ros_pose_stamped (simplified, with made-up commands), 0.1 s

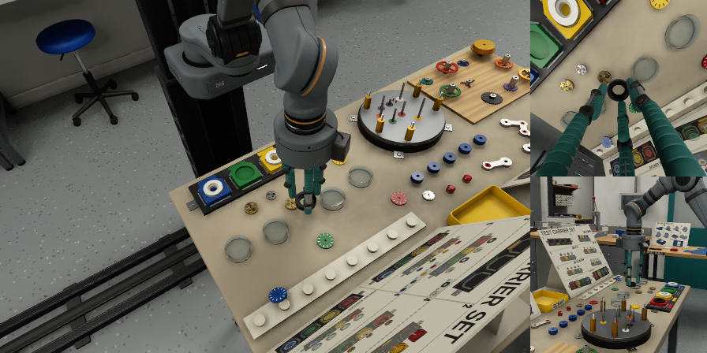R 576 -40 55, 1 1 -100, -6 100 1, 42. Base. Camera 906 -279 616, -58 27 -77, 51 86 -8
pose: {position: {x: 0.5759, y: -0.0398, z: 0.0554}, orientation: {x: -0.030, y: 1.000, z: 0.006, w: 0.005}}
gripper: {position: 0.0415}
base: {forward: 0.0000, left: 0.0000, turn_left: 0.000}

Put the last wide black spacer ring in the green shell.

pose: {position: {x: 0.5250, y: -0.0613, z: 0.0554}, orientation: {x: -0.050, y: 0.999, z: 0.004, w: -0.003}}
gripper: {position: 0.0379}
base: {forward: 0.0000, left: 0.0002, turn_left: 0.000}
